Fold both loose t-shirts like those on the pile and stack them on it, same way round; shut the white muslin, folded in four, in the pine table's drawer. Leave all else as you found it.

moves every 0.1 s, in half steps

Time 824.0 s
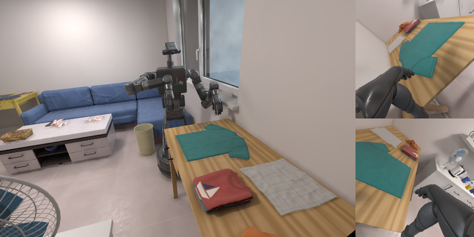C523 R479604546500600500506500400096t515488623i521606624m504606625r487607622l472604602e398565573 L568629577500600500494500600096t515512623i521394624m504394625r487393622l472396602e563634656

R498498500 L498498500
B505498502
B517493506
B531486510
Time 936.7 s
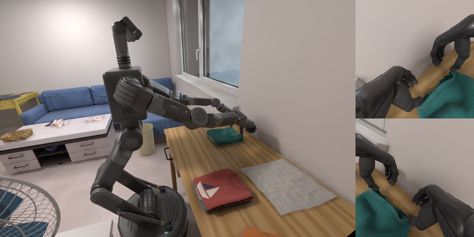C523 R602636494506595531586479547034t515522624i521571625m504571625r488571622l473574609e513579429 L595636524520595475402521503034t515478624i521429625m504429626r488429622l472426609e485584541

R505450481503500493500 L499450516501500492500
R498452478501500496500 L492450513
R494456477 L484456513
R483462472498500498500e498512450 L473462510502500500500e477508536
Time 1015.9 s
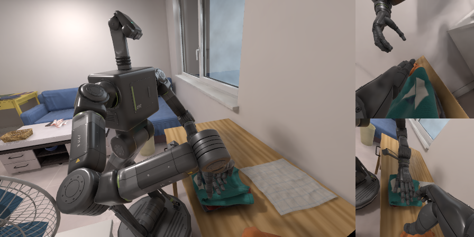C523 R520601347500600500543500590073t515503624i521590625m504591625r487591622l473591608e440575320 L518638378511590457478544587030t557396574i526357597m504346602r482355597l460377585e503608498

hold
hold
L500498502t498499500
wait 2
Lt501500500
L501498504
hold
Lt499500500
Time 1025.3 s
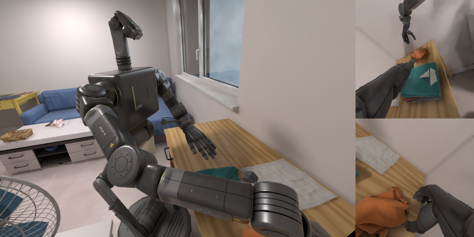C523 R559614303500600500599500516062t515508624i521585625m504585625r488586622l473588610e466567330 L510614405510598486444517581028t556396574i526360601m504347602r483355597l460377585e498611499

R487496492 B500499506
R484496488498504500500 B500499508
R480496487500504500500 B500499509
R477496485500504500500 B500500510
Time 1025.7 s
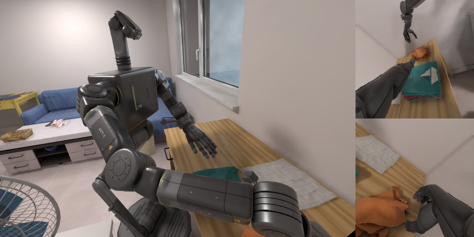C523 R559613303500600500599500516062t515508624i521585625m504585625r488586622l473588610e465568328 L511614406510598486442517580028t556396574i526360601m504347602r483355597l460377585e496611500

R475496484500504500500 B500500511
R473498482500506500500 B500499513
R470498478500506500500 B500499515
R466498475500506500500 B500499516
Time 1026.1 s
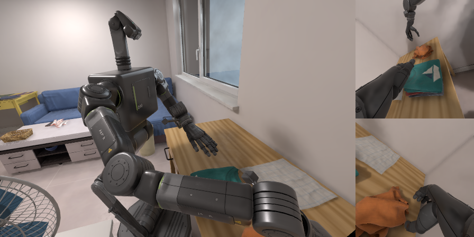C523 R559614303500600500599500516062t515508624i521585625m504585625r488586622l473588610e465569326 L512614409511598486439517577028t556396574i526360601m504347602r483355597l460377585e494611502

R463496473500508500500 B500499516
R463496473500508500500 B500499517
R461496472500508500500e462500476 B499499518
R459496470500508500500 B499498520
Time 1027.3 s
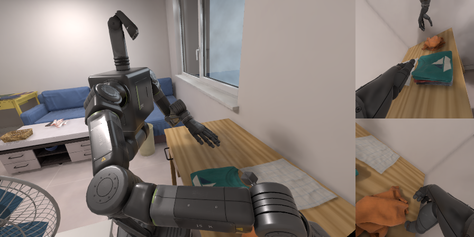C523 R559613302500600500599500515062t515508624i521585625m504585625r488586622l473588610e461571315 L516614422513598489426517564028t556396574i526360601m504347602r483355597l460377585e481611510

R449496462500510500500 B500499525
R448496464498510500500 B500499524
R447496462498510500500 B499498524
R449498460500512500500 B499498524
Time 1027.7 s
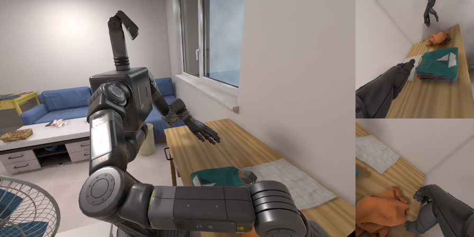C523 R559613303500600499599500516062t515508624i521585625m504585625r488586622l473588610e459569312 L517614428514598490421518559028t556396574i526360601m504347602r483355597l460377585e475611513

R449498460500512502500 B500498525
R449498462500510502500 B500499524
R452498463500510500500 B500499524
R452498463500510500500 B500499523
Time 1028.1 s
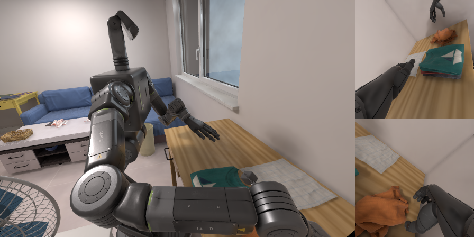C523 R559613303500600500599500515062t515508624i521585625m504585625r488586622l473588610e458565308 L517614434515598491417518553028t556396574i526360601m504347602r483355597l460377585e469611515

R452498465500510500500 B500498523
R452498463500510500500 B500498522
R454498465500510500500 B500498522
R456498467500508500500 B500499521
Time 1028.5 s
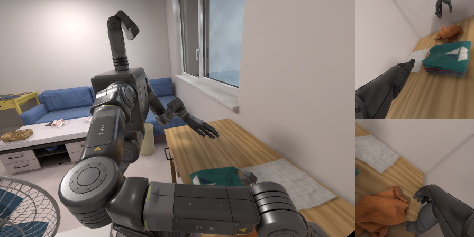C523 R558613302500600500599500515062t515508624i521585625m504585625r488586622l473588610e458558304 L517614438516598492413518547028t556396574i526360601m504347602r483355597l460377585e464611517

R461496470500508500500 B500499520
R461496472500508500500 B500499518
R463498473500508502500 B500499517
R466498475500506502500 B500499517
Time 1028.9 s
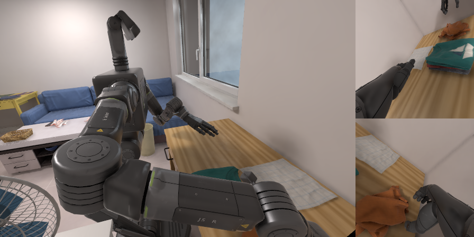C523 R558613302500600500599500515062t515508624i521585625m504585625r488586622l473588610e460545302 L517614443516598493411518542028t556396574i526360601m504347602r483355597l460377585e460611518

R468498477500506500500 B500499516
R472498478500506500500 B499499515
R472498478500506500500 B499499514
R475496482500506500500 B500499512
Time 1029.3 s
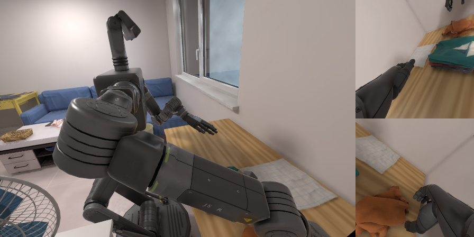C523 R558613303500600500599500516062t515508624i521585625m504585625r488586622l473588610e466529303 L517614446516598493409518538028t556396574i526360601m504347602r483355597l460377585e456611518

R477498483500506500500 B500499510
R481498485 B500500509
R484498488500504500500 B500500508
R487498492 B500500507
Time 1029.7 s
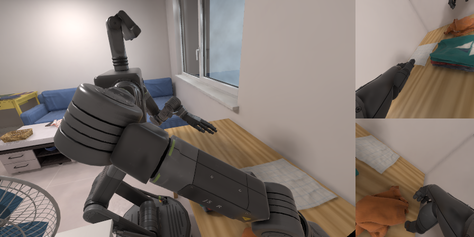C523 R558613302500600500599500515062t515508624i521585625m504585625r488586622l473588610e469525304 L517614448516598494408518535028t556396574i526360601m504347602r483355597l460377585e453611519

R489498494 B500499505
R491498495 B500499503
R495498497500502500500 B500500502
hold
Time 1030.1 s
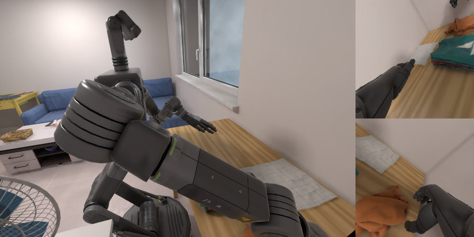C523 R558613302501600500599499515062t515508624i521585625m504585625r488586622l473588610e469523304 L516614448517598494408518535028t556396574i526360601m504347602r483355597l460377585e452611519

hold
hold
hold
R502500502t500501500l500501499
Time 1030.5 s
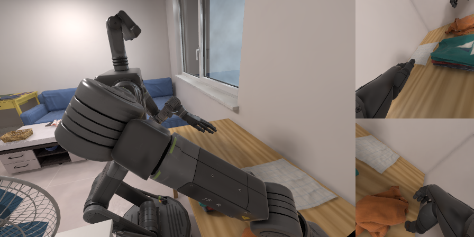C523 R558613302500600500599500515062t515508624i521585625m504585625r488586622l473588610e469523304 L516614448517598494408518535028t556396574i526360601m504347602r483355597l460377585e452611519

R509504505500498500500t500505500i500495500m500495500r500495500l500498500
R517508507l500499499
R524514508500496500500t500502500i500499500m499500500l499499499
R528518508500496500500t500507500i500497500m500499500l499500498
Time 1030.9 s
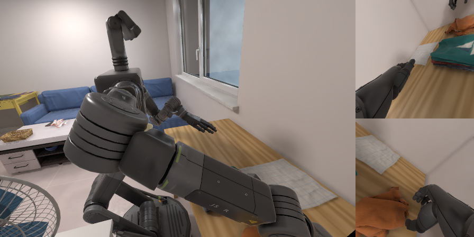C523 R562616303500600500599500517055t515512624i521582625m504582625r488581622l473582611e471528304 L516614448517598494408518535028t556396574i526360601m504347602r483355597l460377585e452611519

R528522510500496500500t500501500i500499500m500499500l499506498
R526524508498496500500t500504500i500497500l499501498
R526528508t500498500i501500500
R525530506500498500500
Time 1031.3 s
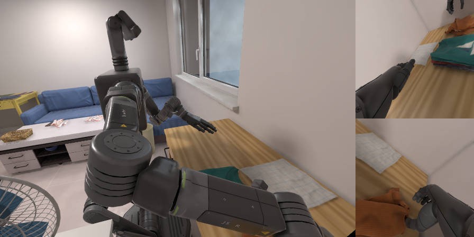C523 R567622304500600500598500519050t515515624i521579625m504581625r488581622l472584609e471544304 L516614448517598494408518535028t556396574i526360601m504347602r483355597l460377585e452611519

R521532507500498500500i500501500l500499500
R515532508
R509534507
R507534505500498500500
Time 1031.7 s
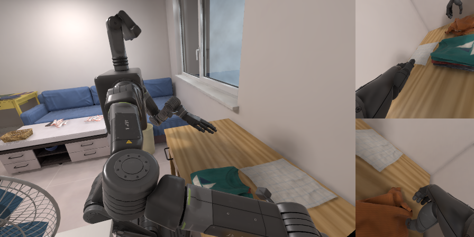C523 R570629305500600500598500520052t515513624i521580625m504581625r488581622l472583609e473556306 L516614448517598494408518535028t556396574i526360601m504347602r483355597l460377585e452611519

R502536502
R502536502
R500534502
R500530502
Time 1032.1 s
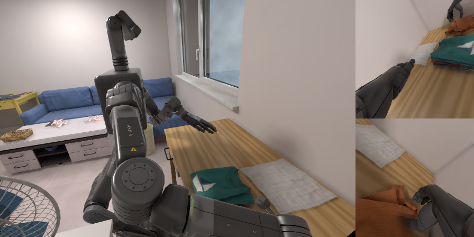C523 R570636305499600500598500521052t515513624i521580625m504581625r488581622l472583609e475563309 L516614448517598494408518535028t556396574i526360601m504347602r483355597l460377585e452611519

R500526502
R501522504
R500512502
hold
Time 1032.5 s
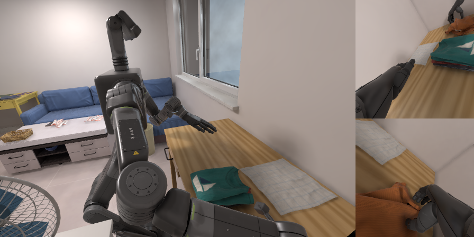C523 R570641305499600500598500521052t515513624i521580625m504581625r488581622l472583609e475566310 L516614448517598494408518535028t556396574i526360601m504347602r483355597l460377585e452611519

R500498502
hold
hold
hold
hold
R502498502
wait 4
Rt500503500i500497500m500498500r500497500l500497500
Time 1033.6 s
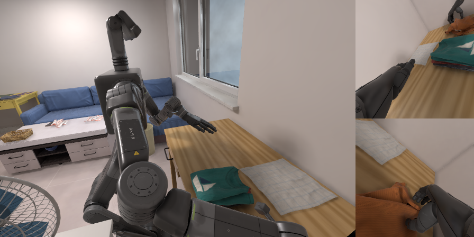C523 R571641305500600500598500521052t515513624i521580625m504581625r488581622l472583609e476567310 L516614448517598494408518535028t556396574i526360601m504347602r483355597l460377585e452611519

Rt500505500i500495500m500495500r500495500l500495500
Ri500495500r500495500l500495500
Rt500504500i500495500m500495500r500495500l500495500
Rt500504500i500495500m500495500r500495500l500495500
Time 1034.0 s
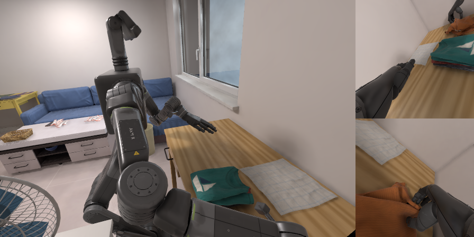C523 R571641305500600500598500521041t515518624i521574625m504575625r488575622l472577609e476567310 L516614448517598494408518535028t556396574i526360601m504347602r483355597l460377585e452611519

Rt500504500i500495500r500495500l500495500
Rt500504500i500495500m500495500r500495500l500495500
Rt500504500i500495500m500496500r500495500l500495500
Rt500504500i500495500m500496500r500495500l500495500
